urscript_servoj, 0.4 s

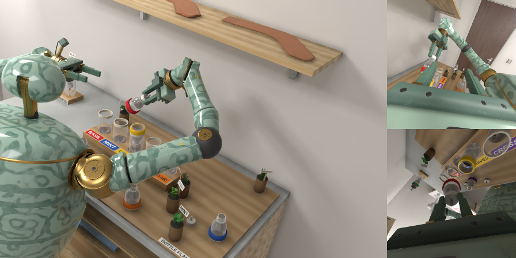R joints 135 54 -95 94 -66 92 61, 508 -166 280, 1 69 -72, -69 -52 -51, 30. L joints 99 51 -61 122 -49 33 -38, 431 19 334, 0 -100 -1, -100 0 9, 68. Torso joints 208. Base. Camera -591 -710 929, 81 26 -52, 38 -91 15
servoj([2.3591, 0.9338, -1.6531, 1.6430, -1.1559, 1.5973, 1.0657]) # right
rq_move(185) # right
servoj([1.7270, 0.8962, -1.0589, 2.1359, -0.8529, 0.5841, -0.6689]) # left
rq_move(98) # left
set_torso([0.208])
set_base([0.000, 0.000, 0.0000])

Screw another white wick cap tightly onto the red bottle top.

servoj([2.0819, 1.0833, -1.3590, 1.8791, -0.8844, 1.2140, 0.4259]) # right
rq_move(198) # right
servoj([1.7243, 0.8963, -1.0574, 2.1367, -0.8519, 0.5827, -0.6705]) # left
set_base([0.000, 0.000, -0.0004])
